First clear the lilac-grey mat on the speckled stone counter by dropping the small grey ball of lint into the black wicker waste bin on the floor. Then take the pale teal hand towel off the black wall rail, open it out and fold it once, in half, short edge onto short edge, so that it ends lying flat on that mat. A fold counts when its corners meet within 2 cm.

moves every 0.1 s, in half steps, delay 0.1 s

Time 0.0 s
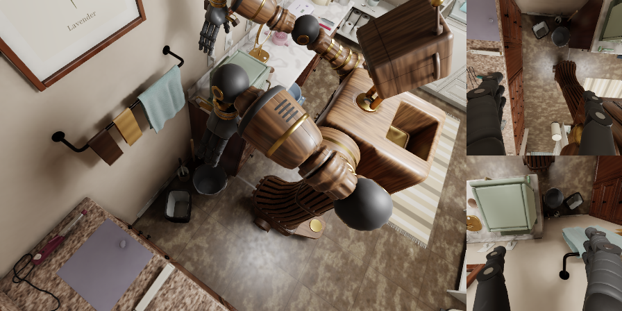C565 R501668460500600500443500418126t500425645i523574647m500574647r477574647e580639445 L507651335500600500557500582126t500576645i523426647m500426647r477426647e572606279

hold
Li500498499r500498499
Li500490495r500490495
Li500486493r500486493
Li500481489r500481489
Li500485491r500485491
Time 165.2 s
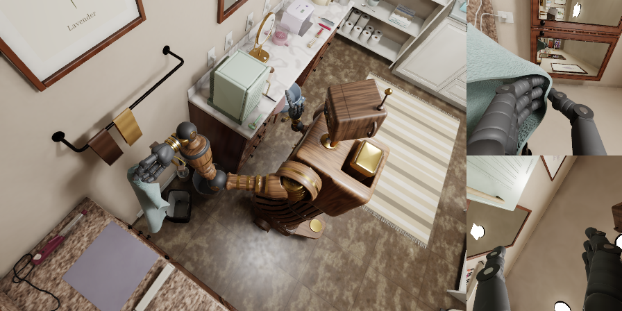C565 R613764468459410518528469409126t500425645i523574647m500574647r477574647e715817423 L440693319438500422500400500004t500512645i523490646m500489647r477491647e508770345

hold
hold
hold
hold
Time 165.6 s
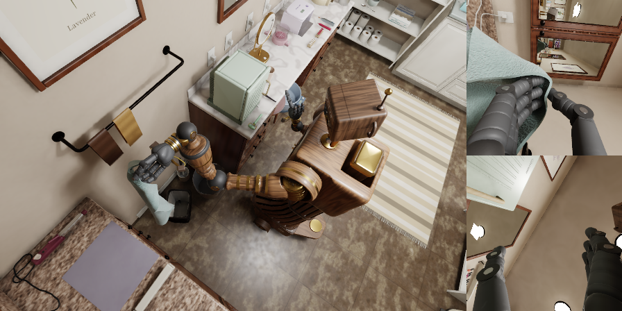C565 R613764468459410518528469409126t500425645i523574647m500574647r477574647e715817423 L440693319438500422500400500004t500512645i523491646m500489647r477491647e508770345

hold
hold
hold
hold
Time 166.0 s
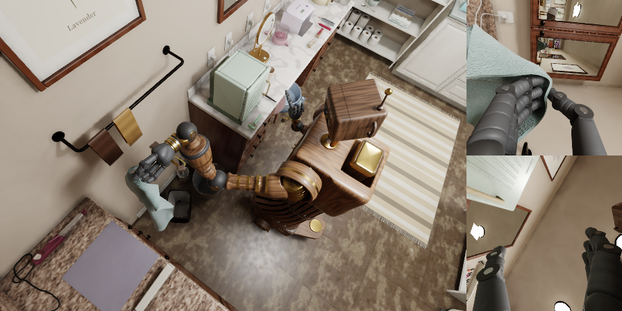C565 R613764468459410518528469409126t500425645i523574647m500574647r477574647e715817423 L440693319438500422500400500004t500512645i523490646m500489647r477491647e508770345

hold
hold
hold
hold
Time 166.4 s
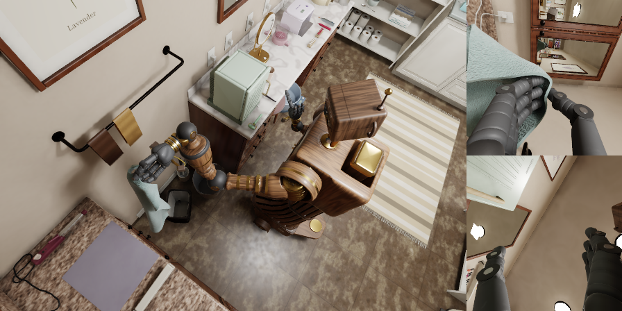C565 R613764468459410518528469409126t500425645i523574647m500574647r477574647e715817423 L440693319438500422500400500004t500512645i523490646m500489647r477491647e508770345

hold
hold
hold
hold
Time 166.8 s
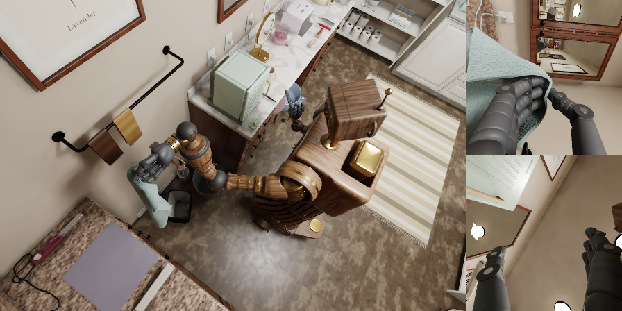C565 R613764468459410518528469409126t500425645i523574647m500574647r477574647e715817423 L440693319438500422500400500004t500512645i523490646m500489647r477491647e508770345

hold
hold
hold
hold
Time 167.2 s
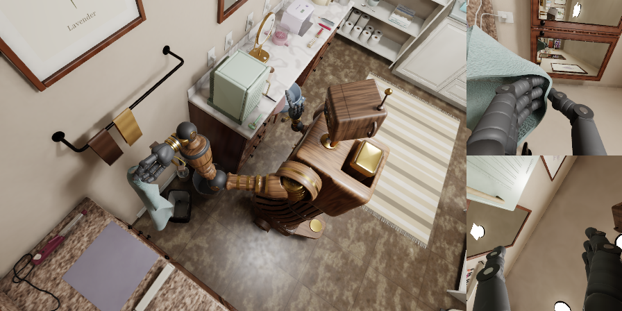C565 R613764468459410518528469409126t500425645i523574647m500574647r477574647e715817423 L440693319438500422500400500004t500512645i523490646m500489647r477491647e508770345

hold
hold
hold
hold
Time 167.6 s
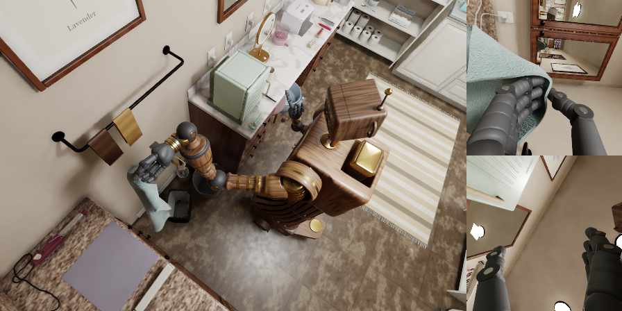C565 R613764468459410518528469409126t500425645i523574647m500574647r477574647e715817423 L440693319438500422500400500004t500512645i523491646m500489647r477491647e508770345

hold
hold
hold
hold
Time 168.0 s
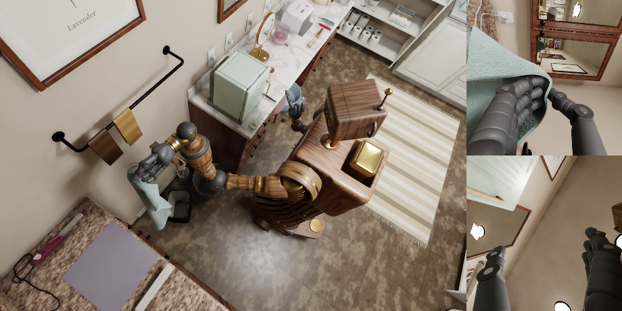C565 R613764468459410518528469409126t500425645i523574647m500574647r477574647e715817423 L440693319438500422500400500004t500512645i523490646m500489647r477491647e508770345

hold
hold
hold
hold
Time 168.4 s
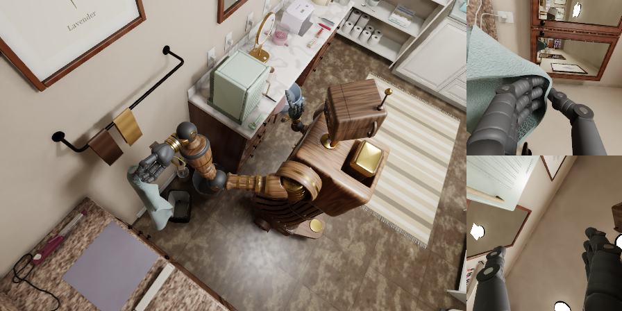C565 R613764468459410518528469409126t500425645i523574647m500574647r477574647e715817423 L440693319438500422500400500004t500512645i523490646m500489647r477491647e508770345

hold
hold
hold
hold
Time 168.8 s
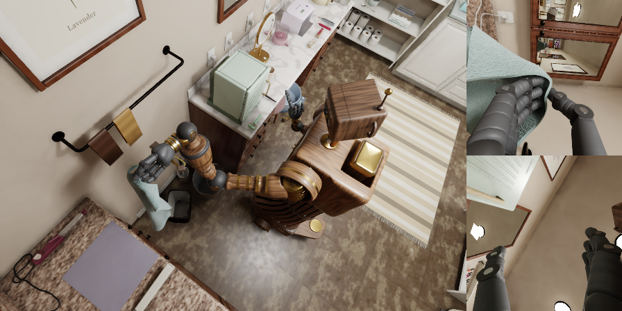C565 R613764468459410518528469409126t500425645i523574647m500574647r477574647e715817423 L440693319438500422500400500004t500512645i523490646m500489647r477491647e508770345

hold
hold
hold
hold
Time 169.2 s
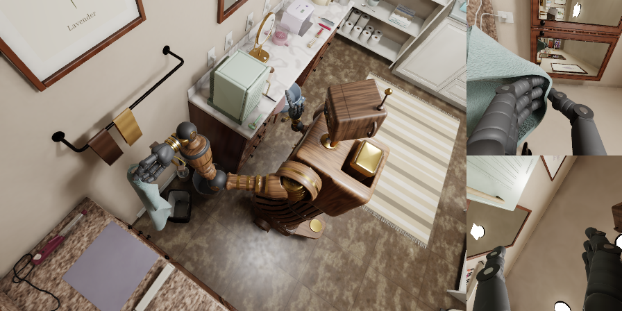C565 R613764468459410518528469409126t500425645i523574647m500574647r477574647e715817423 L440693319438500422500400500004t500512645i523490646m500489647r477491647e508770345

hold
hold
hold
hold
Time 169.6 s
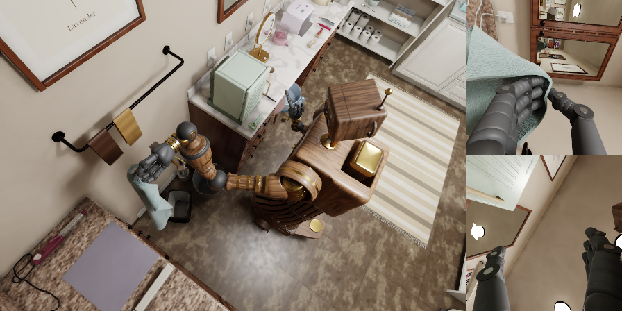C565 R613764468459410518528469409126t500425645i523574647m500574647r477574647e715817423 L440693319438500422500400500004t500512645i523490646m500489647r477491647e508770345

hold
hold
hold
hold
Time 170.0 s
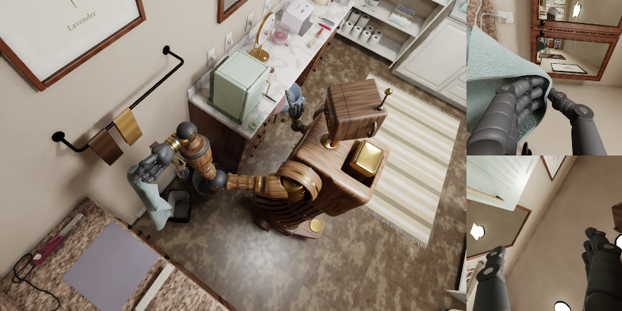C565 R613764468459410518528469409126t500425645i523574647m500574647r477574647e715817423 L440693319438500422500400500004t500512645i523490646m500489647r477491647e508770345

hold
hold
hold
hold
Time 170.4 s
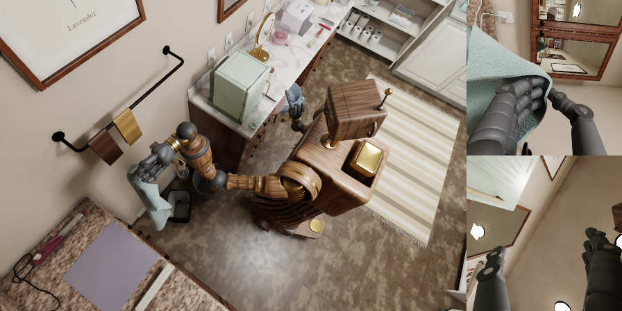C565 R613764468459410518528469409126t500425645i523574647m500574647r477574647e715817423 L440693319438500422500400500004t500512645i523490646m500489647r477491647e508770345

hold
hold
hold
hold
hold
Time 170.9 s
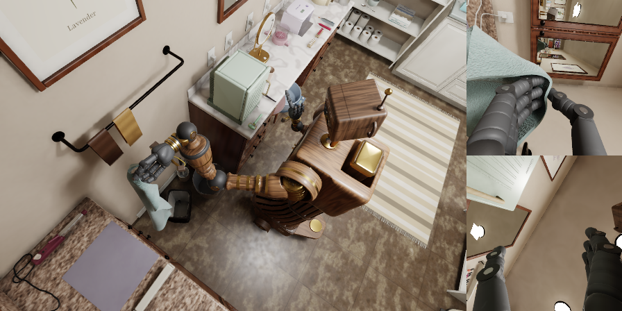C565 R613764468459410518528469409126t500425645i523574647m500574647r477574647e715817423 L440693319438500422500400500004t500512645i523490646m500489647r477491647e508770345

hold
hold
hold
hold
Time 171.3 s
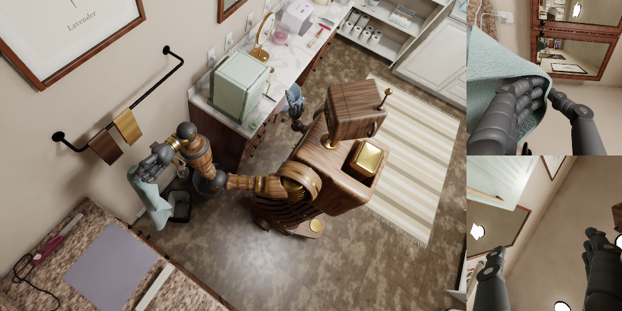C565 R613764468459410518528469409126t500425645i523574647m500574647r477574647e715817423 L440693319438500422500400500004t500512645i523490646m500489647r477491647e508770345

L496512498500504500500
L488526494500508500500
L484536490500510500500
L484538490500510500500
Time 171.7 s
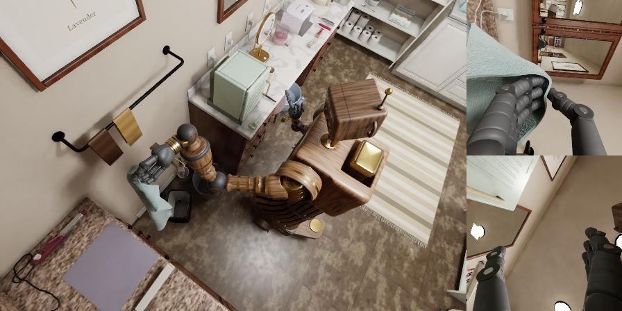C565 R613765469459410518528469409126t500425645i523574647m500574647r477574647e715817423 L439695319436500424500400500004t500512645i523490646m500489647r477491647e508772342

L484538490500510500500
L482538490500512500500
L480536484500512500500
L478532478500510500500
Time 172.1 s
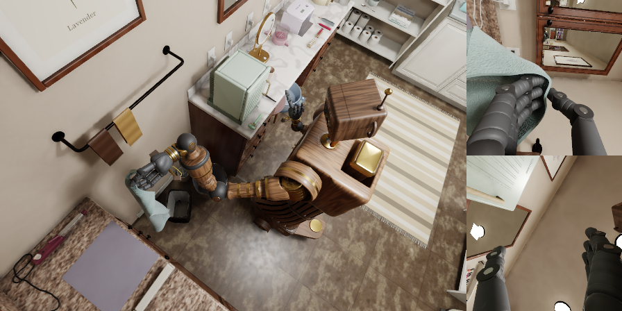C565 R613764468459410518528469409126t500425645i523574647m500574647r477574647e715817423 L435704317429500429500400500004t500512645i523490646m500489647r477491647e510779332

L478528474500508498500
L479522470500506498500
L479516466500506500500
L477512464
